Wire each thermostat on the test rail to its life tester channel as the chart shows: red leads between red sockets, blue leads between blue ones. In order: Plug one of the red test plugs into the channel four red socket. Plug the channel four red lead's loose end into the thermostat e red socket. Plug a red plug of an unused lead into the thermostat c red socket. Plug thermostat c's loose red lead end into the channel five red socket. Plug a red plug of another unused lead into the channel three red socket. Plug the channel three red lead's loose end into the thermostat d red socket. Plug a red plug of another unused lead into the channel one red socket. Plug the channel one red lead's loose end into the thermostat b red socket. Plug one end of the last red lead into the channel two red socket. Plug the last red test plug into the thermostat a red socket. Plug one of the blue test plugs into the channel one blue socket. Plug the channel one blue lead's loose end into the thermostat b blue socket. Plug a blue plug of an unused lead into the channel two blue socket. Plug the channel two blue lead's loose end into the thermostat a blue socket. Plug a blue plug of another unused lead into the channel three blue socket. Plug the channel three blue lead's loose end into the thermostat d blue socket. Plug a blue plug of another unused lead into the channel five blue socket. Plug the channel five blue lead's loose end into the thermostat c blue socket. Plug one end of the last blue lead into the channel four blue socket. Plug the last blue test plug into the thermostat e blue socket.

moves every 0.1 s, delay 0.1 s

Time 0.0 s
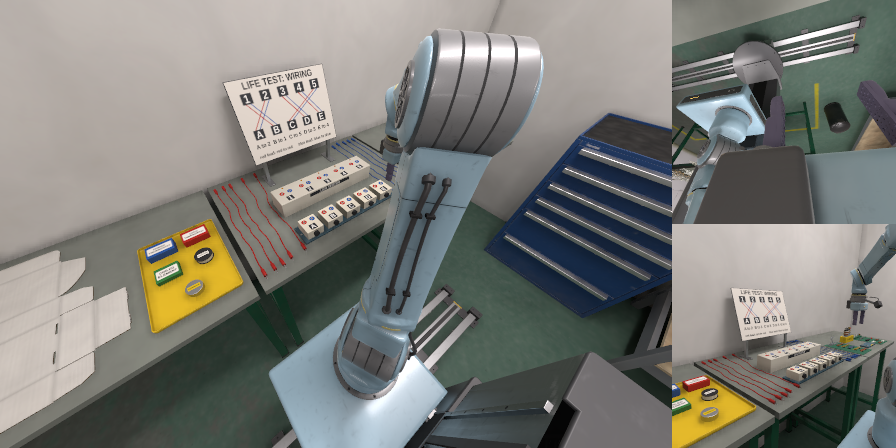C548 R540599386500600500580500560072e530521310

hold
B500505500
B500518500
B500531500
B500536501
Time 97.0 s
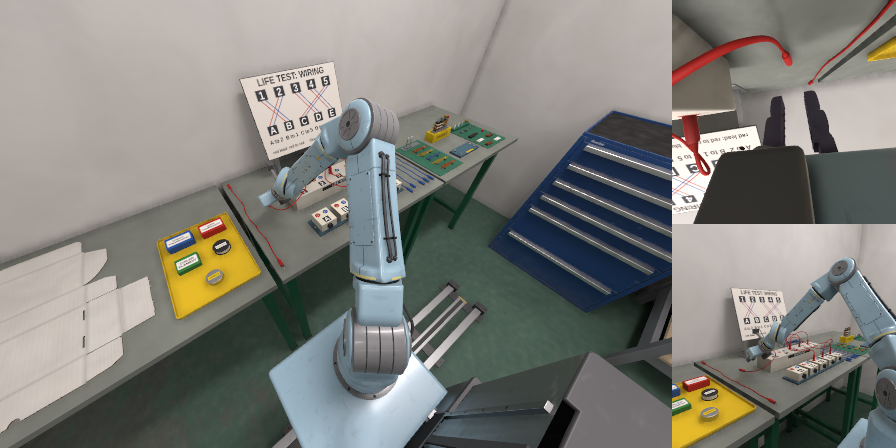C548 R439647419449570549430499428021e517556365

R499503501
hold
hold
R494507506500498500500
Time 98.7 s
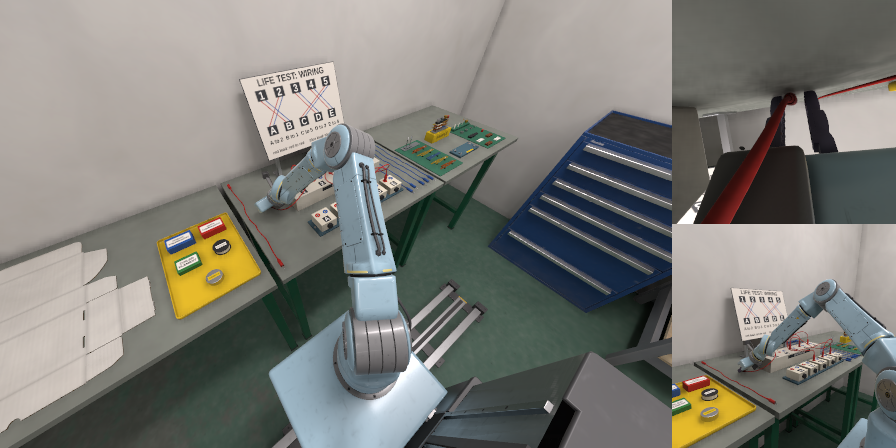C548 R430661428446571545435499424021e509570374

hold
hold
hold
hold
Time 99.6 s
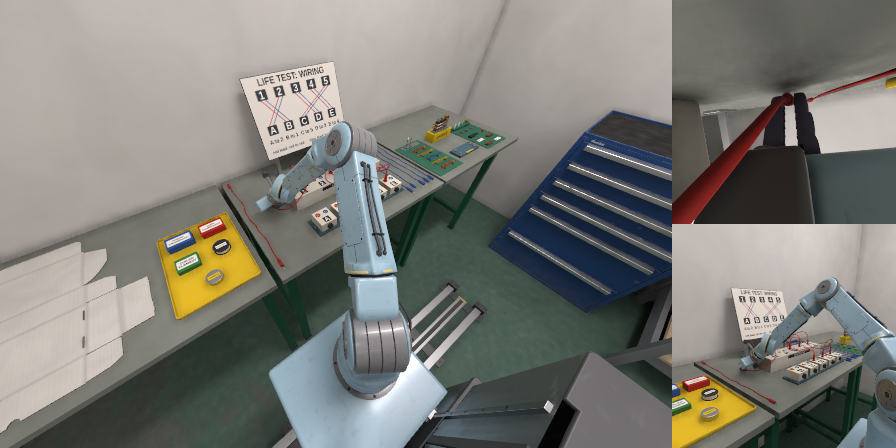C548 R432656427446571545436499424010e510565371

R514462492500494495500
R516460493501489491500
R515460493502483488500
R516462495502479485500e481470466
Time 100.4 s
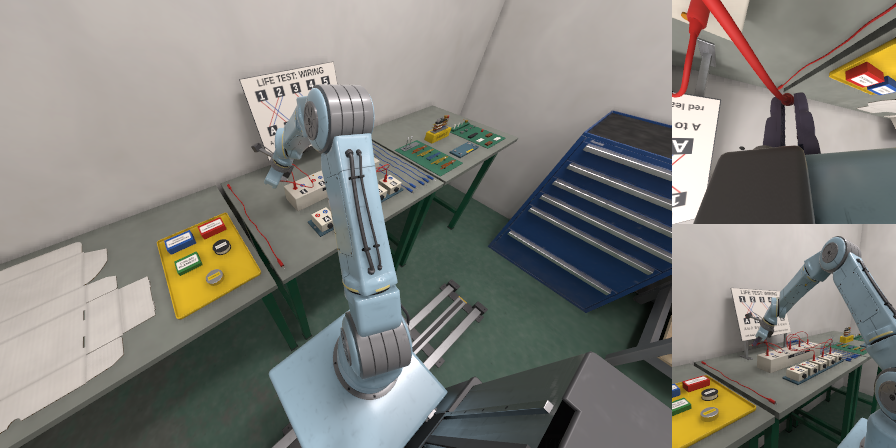C548 R445624421455587522487518402010e503541347

R513472497503473488500
R514473496503473489500
R514474496503472490500
R515475496503472492500
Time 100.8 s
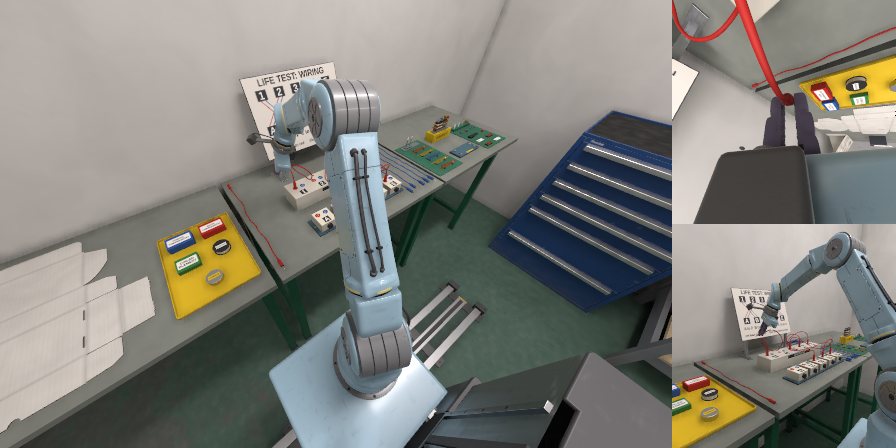C548 R451612419464593510531522407010e505539346

R517476496504472493500
R520477496505471494500
R522481496506472495500
R526486495507473496500
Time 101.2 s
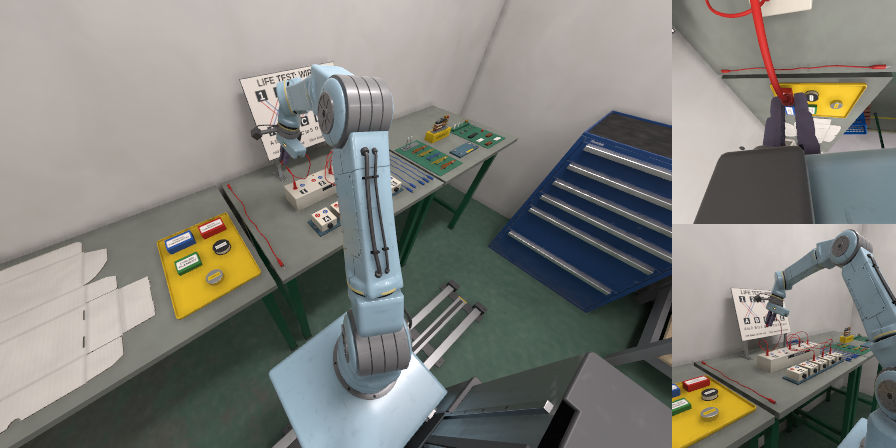C548 R460602417470595503568524431010e510537344

R528489494508472498500e521492492
R530493495510473499500e524491489
R532496495512474499500
R532497494514475500500
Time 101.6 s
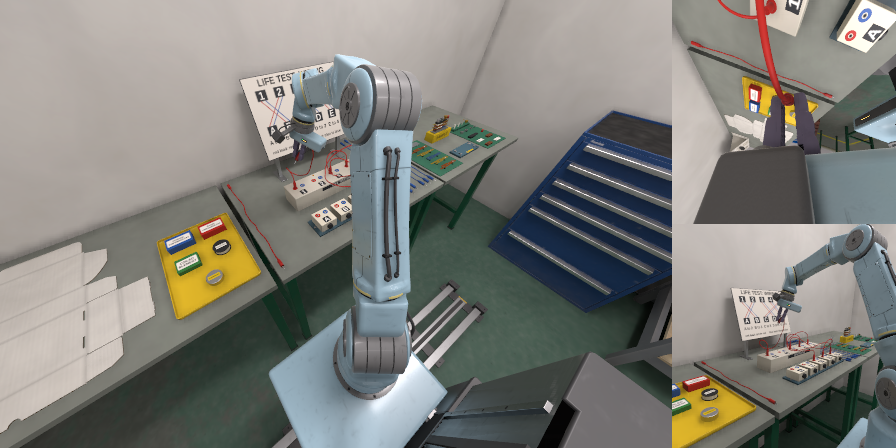C548 R473599415471595505590529468010e520533339

R532498495516476501500
R533498496518477500500
R534498495519478500500
R533503495520480500500
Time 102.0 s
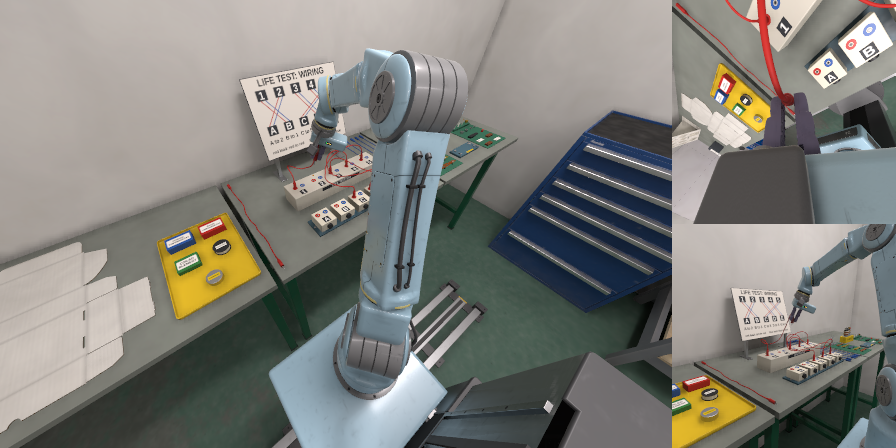C548 R488598412466592519594533510010e529528328

R533510496522482500500
R528522497524483499500
R520533499524484498500
R511540501523487497500
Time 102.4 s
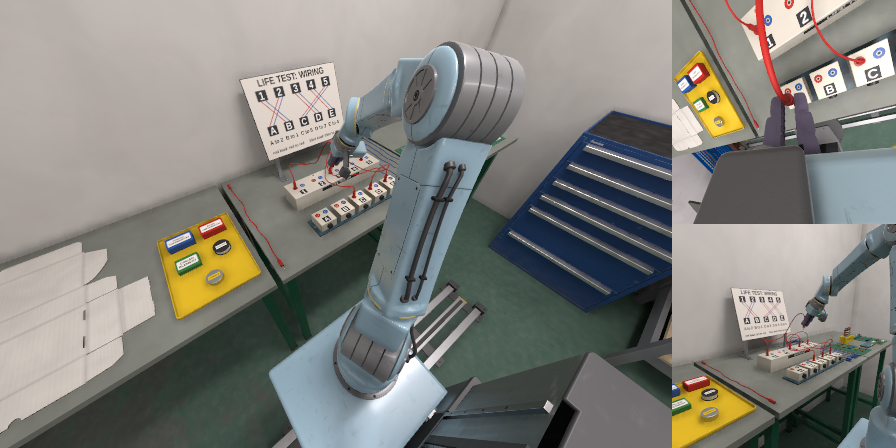C548 R499607411460582540587521544010e539526322

R506542502521490497500
R502544501518492497500
R500545501515494497500
R499541501509497498500
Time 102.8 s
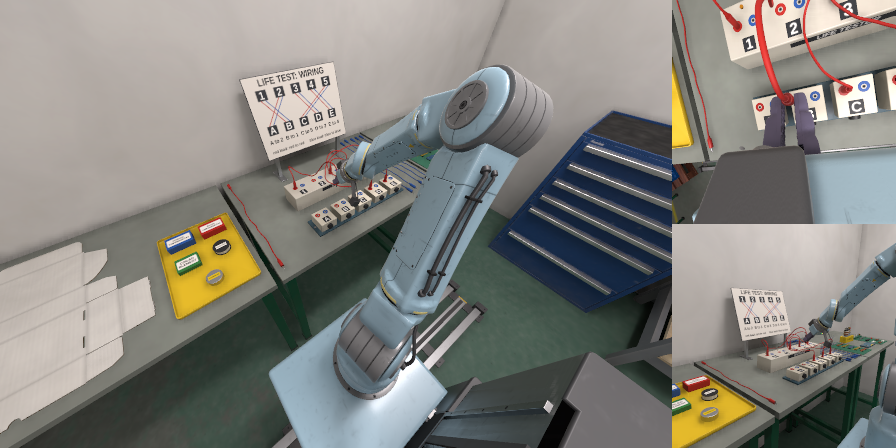C548 R501626412458571556581502559010e557537332

R499536501
R499527500
R499519499
R500511499
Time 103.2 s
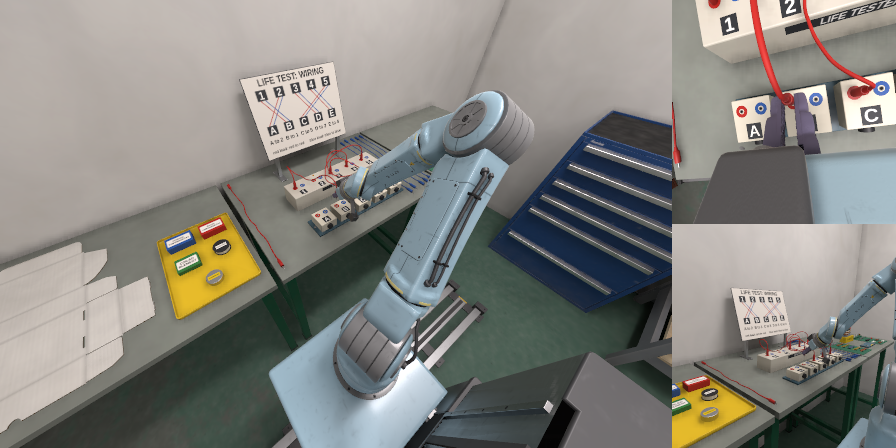C548 R501639412458570558581500559010e562545341

hold
hold
R500505501501499500500
R501510501
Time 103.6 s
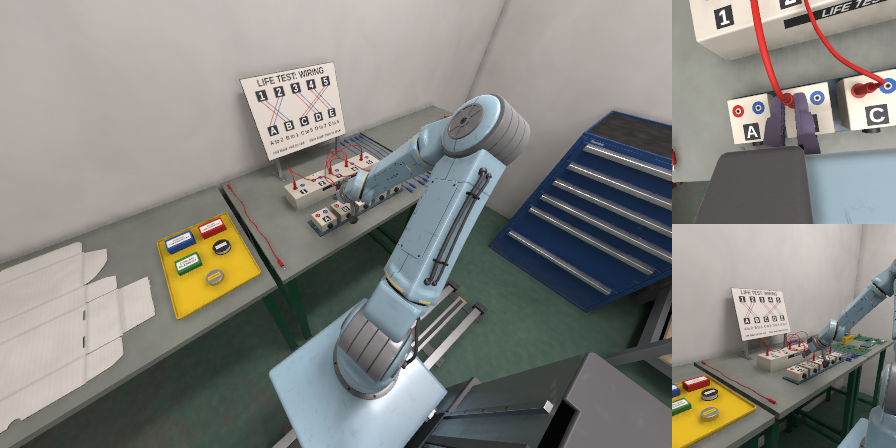C548 R501641412458570558580500559010e563546343

R501511500
R500509500
R500508500
R500508500
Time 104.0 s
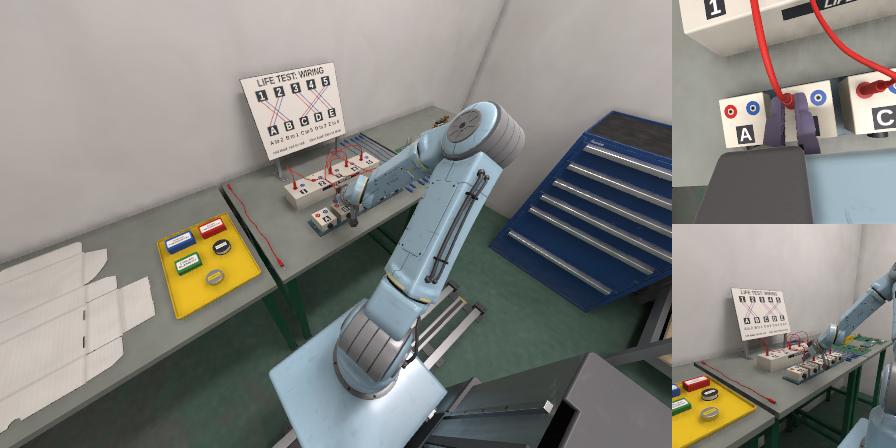C548 R501645412457570558580500560010e564550345

R500507500
R500507500
R500506501
hold
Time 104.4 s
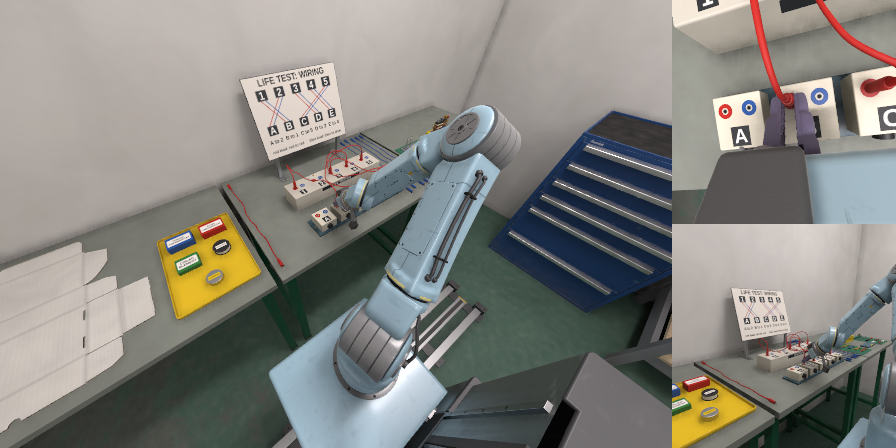C548 R501647412457569558580500560010e565552347

hold
R500504501
R500507501
R500510501
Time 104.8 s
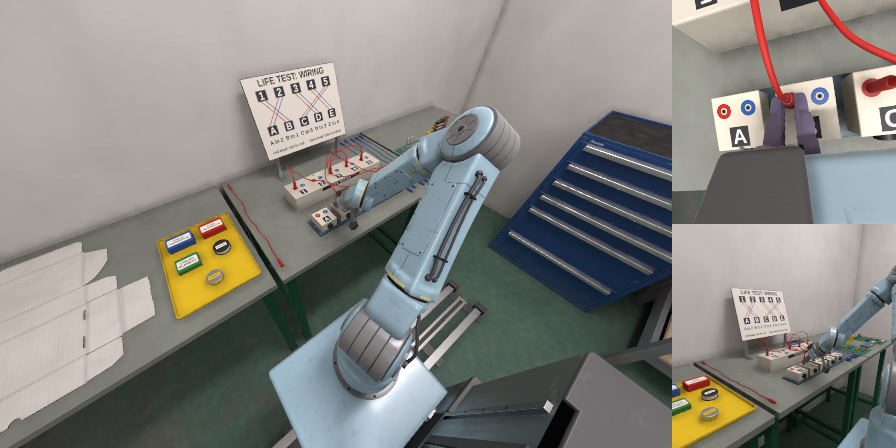C548 R501648412457569558580499560010e565552348

R500512501
hold
R500506501
R500502501
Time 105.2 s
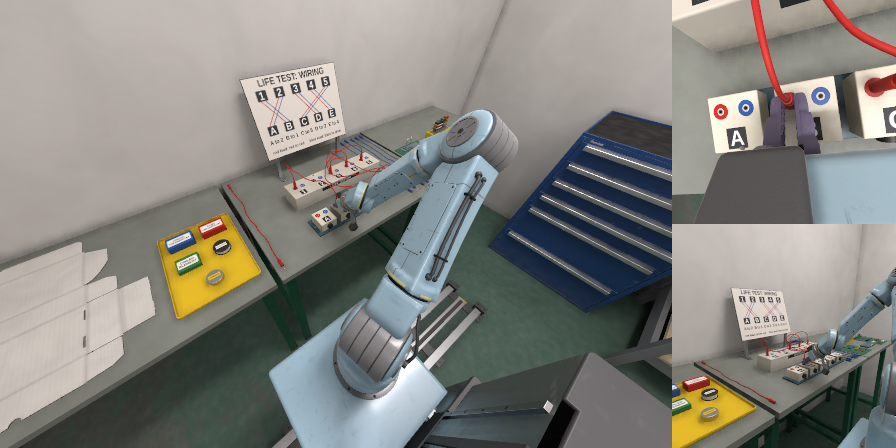C548 R501649412457569559580499560010e566554348

R500499500
R500498500
hold
hold
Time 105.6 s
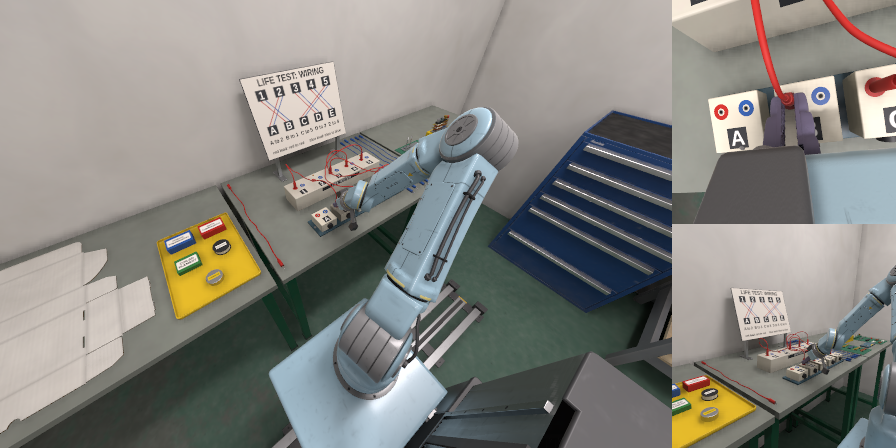C548 R501649412457570558580500560010e565552348

R500498500501500501510
hold
R501499500500500500500
hold
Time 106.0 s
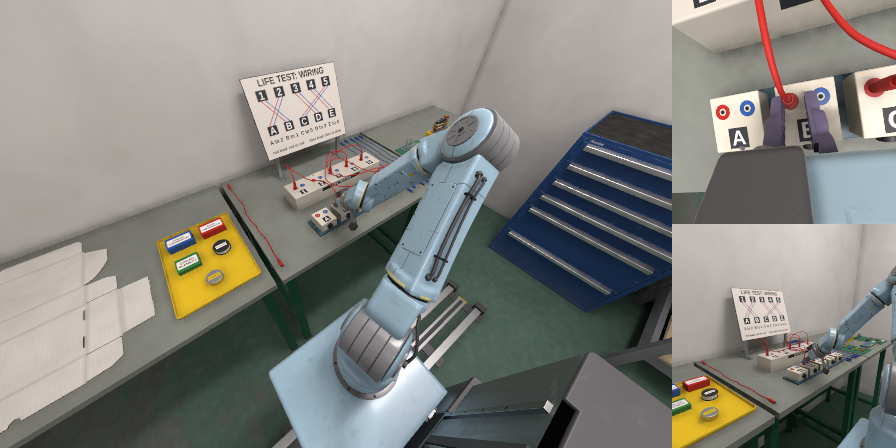C548 R501648412457569558580500560021e566553348

R501496498
R502488494
R504478490
R505469490
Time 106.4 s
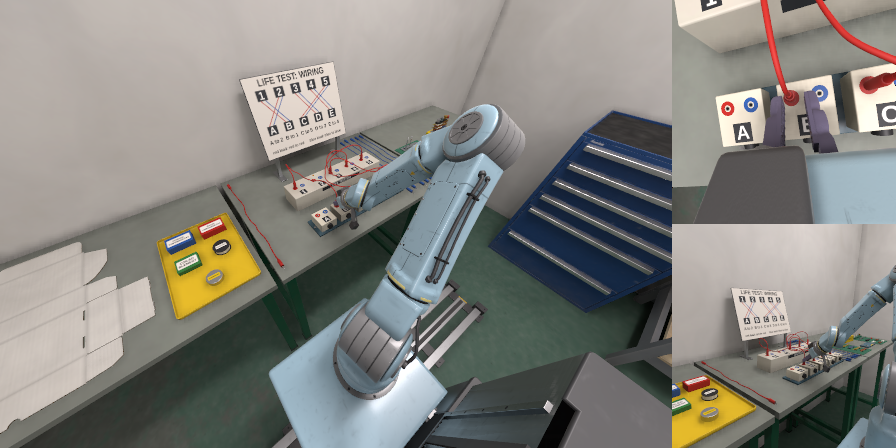C548 R502643410457569558580500560021e565548342

R505459493
R503449496
R501444498
R499441498499500499500
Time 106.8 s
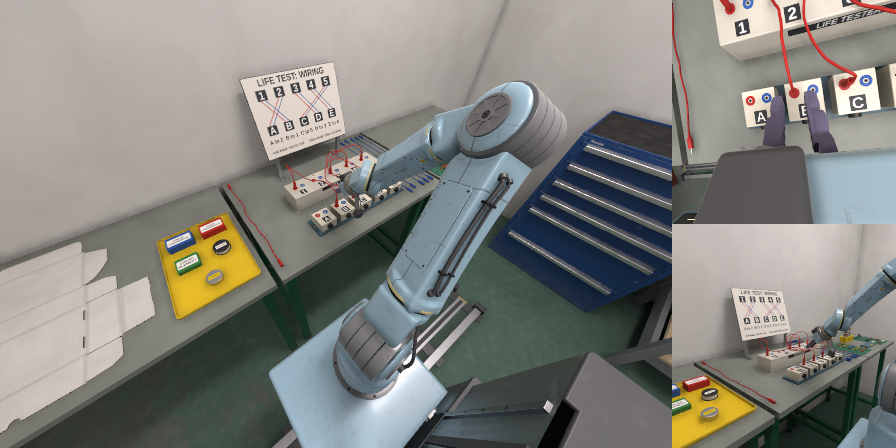C548 R504622408457569558580500560021e560534325

R492444495496500497500
R480451489492500495500
R471464484489500492500
R466480481487499491500e454488485
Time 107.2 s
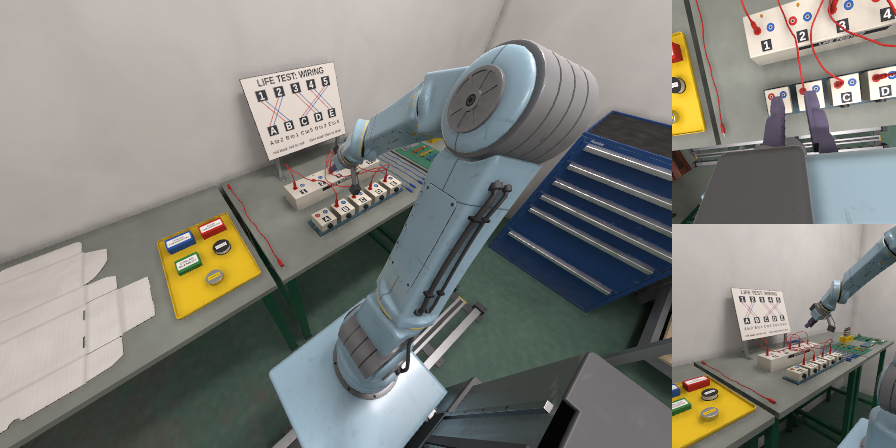C548 R494599402465580548580500559021e538522309

R465491480486500490500e471495496
R468497480486500490500
R466499479486500489500
R467501480485500488500
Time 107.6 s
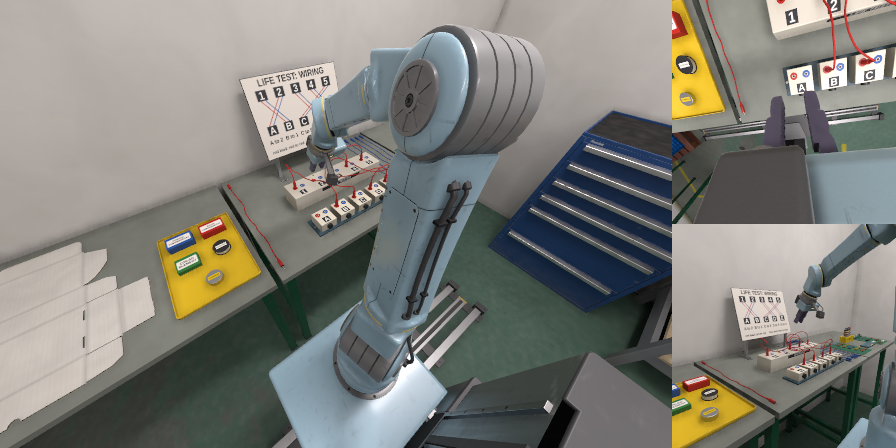C548 R481598393476592532581500559021e527521310

R467503480483500488500
R465503477481500487500
R463504476481500486500
R460510475479500484500
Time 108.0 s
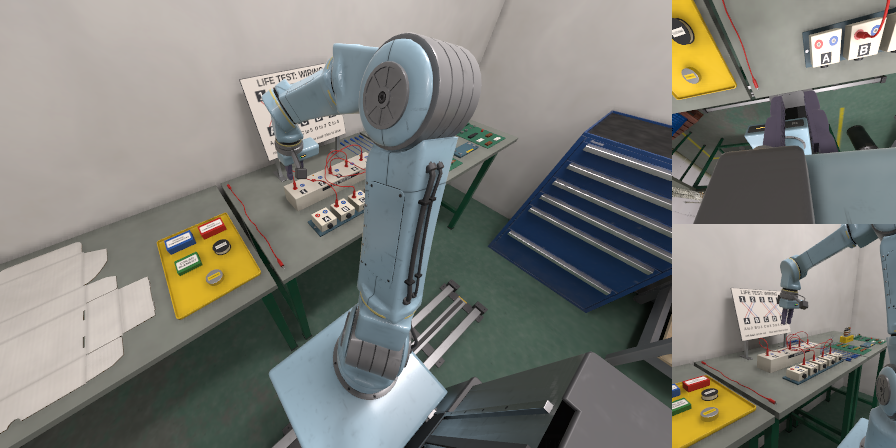C548 R466599384496600506581500559021e521525323

R460518474477500483500e469528554
R464529475476500483500
R469538478476500483500
R475547481477500484500
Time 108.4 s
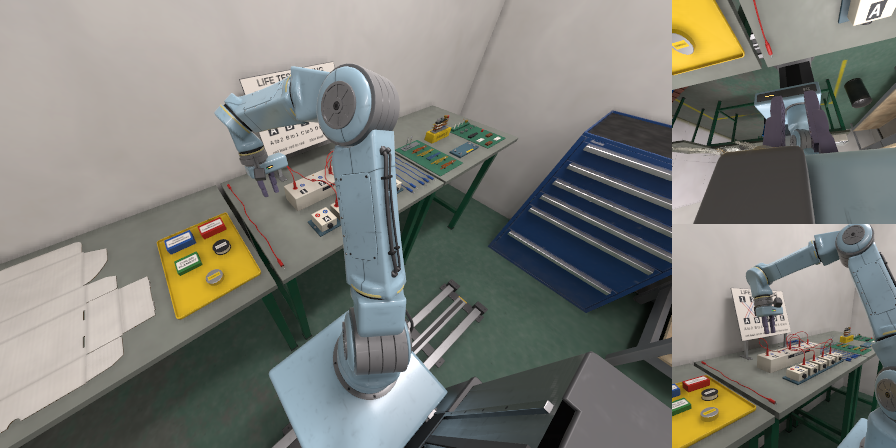C548 R450610373521593471581499558021e505539346

R480553485478500485500
R488554488481500487500e467550538
R493554491485500489500e475547531
R500547491490500493500e485535522
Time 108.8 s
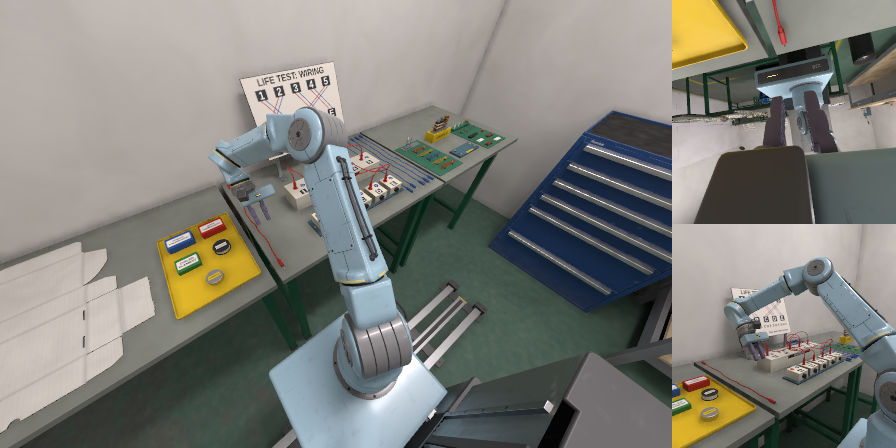C548 R444636367540574445581499559021e490560362

R504540488495500496500e493523514
R507529489498500499500
R508521490499500500500
R505511494
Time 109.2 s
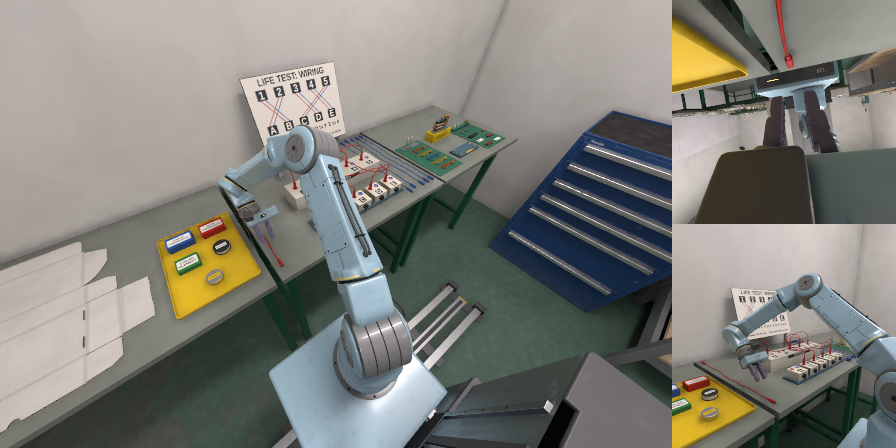C548 R446648363542571443581500559021e488568367

hold
R500500500
hold
R501501499
R505507494
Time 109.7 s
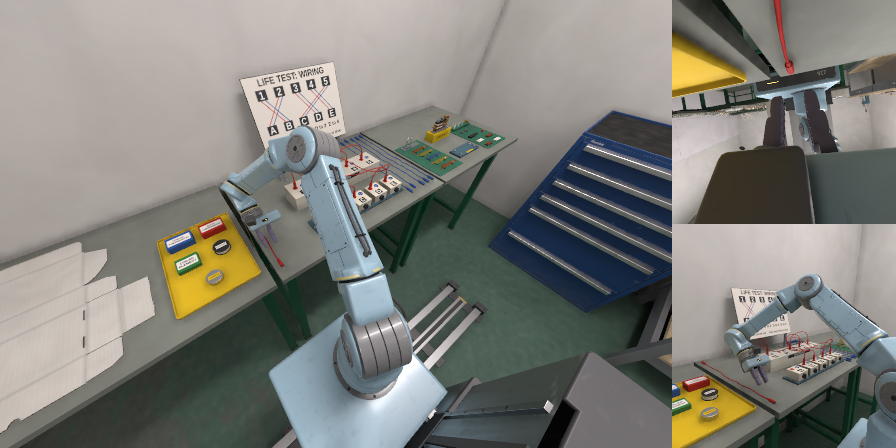C548 R447649362541571443581500559021e489568367

R510513488
R512517484
R511518484501499500500
R510516487
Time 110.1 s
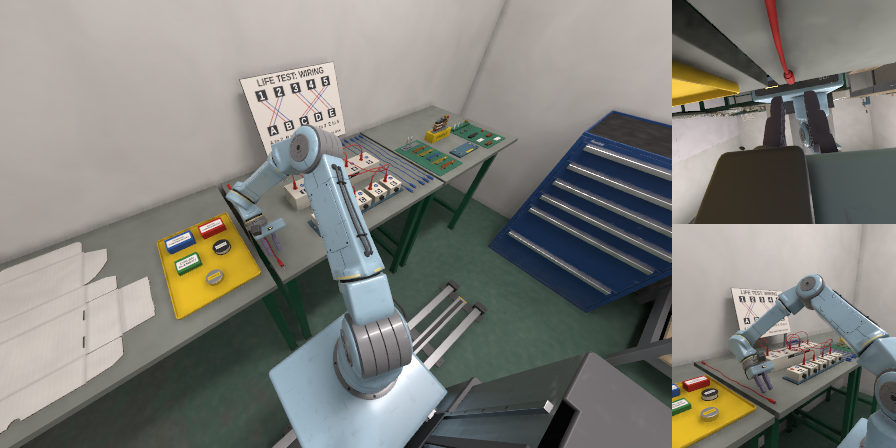C548 R451656356542571444581499559021e490568368

R508514490
R505512493
R503509496e502507505
R502505498e502505504
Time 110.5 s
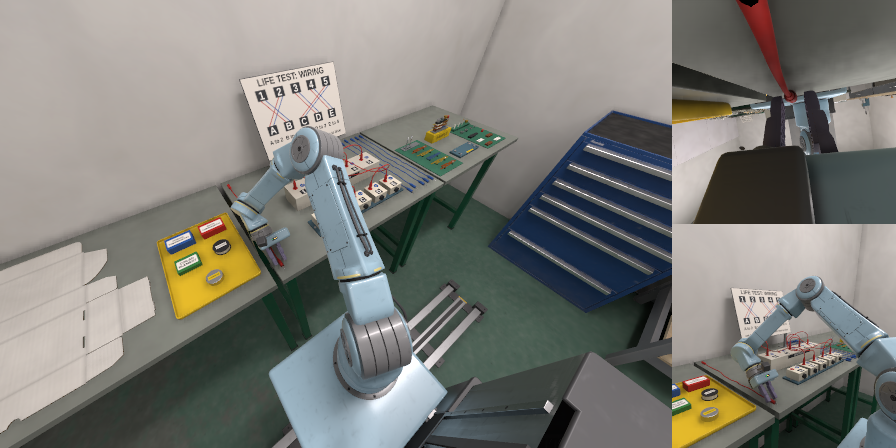C548 R454661353542571444581499559021e491570369

R501502500
R501502500500500500479
hold
hold
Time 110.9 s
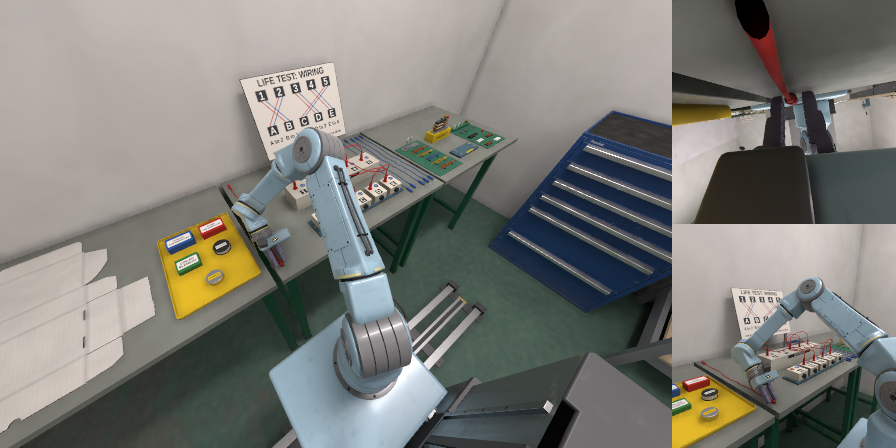C548 R454661353542571444581499559011e492570369

hold
hold
hold
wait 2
R503489498
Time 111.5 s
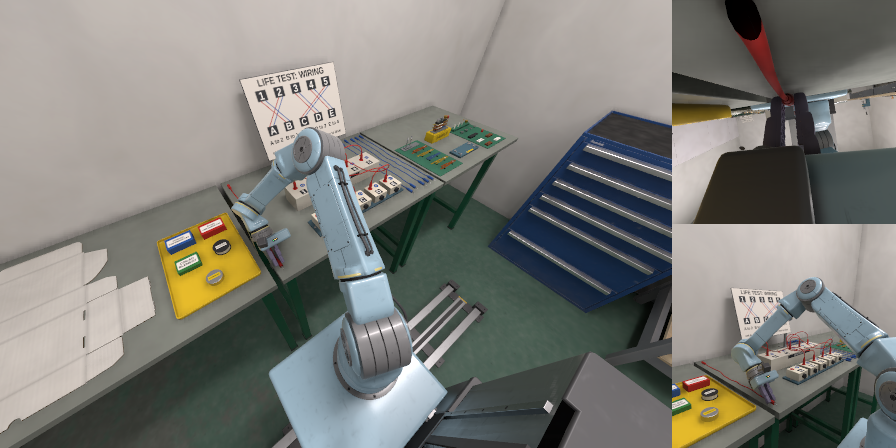C548 R454661353542571444581499559010e492570369

R504474495
R505460493501501500500
R506453493502503501500
R512448494504506503500e529457472
